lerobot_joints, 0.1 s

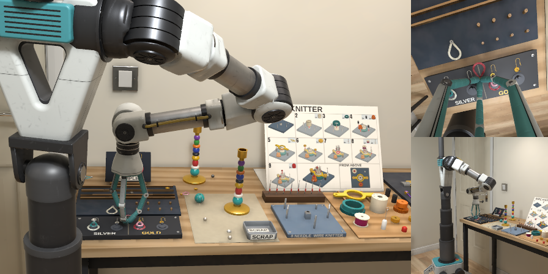R joints 58 42 -112 132 42 -78 -140, 299 -86 26, 0 0 -100, -49 -87 0, 0, tips 0 -6 199, 6 5 199, -4 3 199. Torso joints 521. Base. Camera -911 -409 720, 94 9 -33, 12 -99 7
{"j1.pos": 57.7, "j2.pos": 41.6, "j3.pos": -111.7, "j4.pos": 131.8, "j5.pos": 42.0, "j6.pos": -77.9, "j7.pos": -140.1, "grip.pos": 0, "thumb_x.pos": 0.0, "thumb_y.pos": -6.0, "thumb_z.pos": 199.5, "index_x.pos": 6.1, "index_y.pos": 4.7, "index_z.pos": 199.2, "middle_x.pos": -4.3, "middle_y.pos": 2.8, "middle_z.pos": 199.0, "t1.pos": 521.2, "forward.pos": 0.0, "left.pos": 0.0, "turn_left.pos": 0.0}

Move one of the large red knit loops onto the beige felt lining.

{"j1.pos": 58.5, "j2.pos": 42.8, "j3.pos": -110.4, "j4.pos": 134.0, "j5.pos": 43.4, "j6.pos": -79.4, "j7.pos": -137.5, "grip.pos": 0, "thumb_x.pos": 0.0, "thumb_y.pos": -0.5, "thumb_z.pos": 197.8, "index_x.pos": -0.2, "index_y.pos": -0.1, "index_z.pos": 196.7, "middle_x.pos": 0.7, "middle_y.pos": -0.7, "middle_z.pos": 196.8, "t1.pos": 521.2, "forward.pos": 0.1, "left.pos": 0.1, "turn_left.pos": 0.0}
